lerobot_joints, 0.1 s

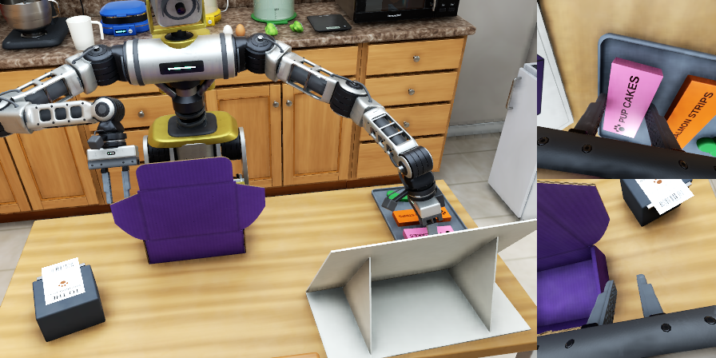R joints 77 53 -78 133 -126 89 -103, 425 -171 134, 53 0 -85, 0 -100 0, 30. L joints 69 48 -65 38 -119 75 -103, 551 568 23, 12 27 -96, -99 6 -10, 54. Torso joints 388. Base. Camera 1408 75 840, -81 10 -57, 13 99 -3
{"right_j1.pos": 77.0, "right_j2.pos": 53.3, "right_j3.pos": -78.3, "right_j4.pos": 133.2, "right_j5.pos": -126.1, "right_j6.pos": 89.3, "right_j7.pos": -102.8, "right_grip.pos": 27, "left_j1.pos": 69.4, "left_j2.pos": 48.3, "left_j3.pos": -65.5, "left_j4.pos": 38.2, "left_j5.pos": -119.4, "left_j6.pos": 75.0, "left_j7.pos": -102.8, "left_grip.pos": 49, "t1.pos": 387.7, "forward.pos": 0.0, "left.pos": 0.0, "turn_left.pos": 0.0}

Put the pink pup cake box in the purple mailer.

{"right_j1.pos": 76.9, "right_j2.pos": 53.3, "right_j3.pos": -78.3, "right_j4.pos": 133.2, "right_j5.pos": -126.2, "right_j6.pos": 89.3, "right_j7.pos": -102.8, "right_grip.pos": 27, "left_j1.pos": 70.0, "left_j2.pos": 48.8, "left_j3.pos": -65.5, "left_j4.pos": 39.1, "left_j5.pos": -119.5, "left_j6.pos": 75.9, "left_j7.pos": -102.5, "left_grip.pos": 47, "t1.pos": 387.7, "forward.pos": -0.2, "left.pos": 0.0, "turn_left.pos": 0.0}
